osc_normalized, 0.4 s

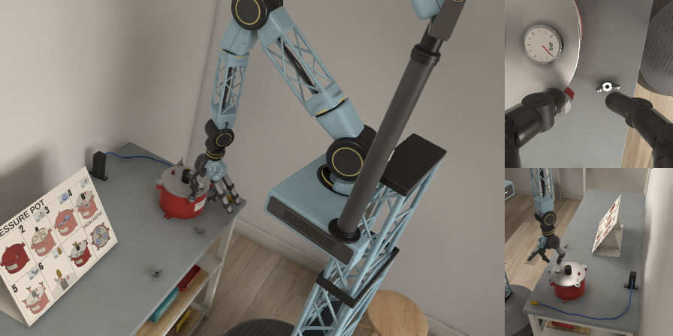R 509 54 149, 2 0 -100, -98 -21 -2, 40, tips 0 -36 177, 30 124 157, 0 27 178, -30 125 157. Camera -314 1270 1355, 39 -72 -58, -77 -60 23

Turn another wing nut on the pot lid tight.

[0.057, -0.014, 0.006, 0.000, 0.000, 0.000, 0.97, 0.000, 0.008, -0.005, 0.000, 0.000, 0.000, 0.000, 0.000, 0.000, 0.000, 0.000, 0.000]
